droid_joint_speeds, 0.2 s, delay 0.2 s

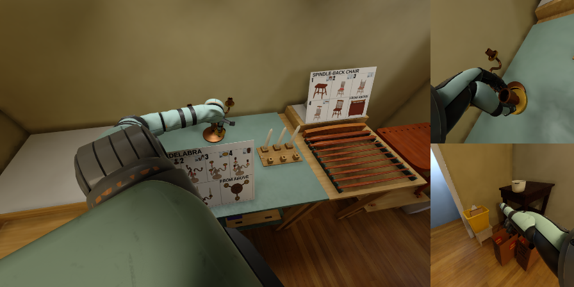R joints -28 44 44 99 55 -54 89, 277 -707 337, 74 6 -67, 8 -100 0, 0, tips 54 81 67, 19 68 88, 4 70 94. L joints 1 60 -10 95 47 -75 84, 404 531 203, 0 1 -100, -73 -68 -1, 34, tips 13 -16 105, 20 -62 105, 5 -63 106. Torso joints 418. Base. Head 54 50. Camera 37 62 786, 37 52 -77, 81 -59 0

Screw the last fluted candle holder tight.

[0.00, 0.00, 0.00, 0.00, 0.00, 0.00, 0.00, 1.00, 0.000, 0.000, 0.000, 0.000, 0.000, 0.000, 0.000, 0.000, 0.000, 0.53, -0.81, 0.44, -0.54, -0.02, -1.69, 1.66, 0.58, 0.000, 0.000, 0.000, 0.000, 0.000, 0.000, 0.000, 0.000, 0.000, 0.000, 0.000, 0.000, 0.00, 0.00, 0.00]
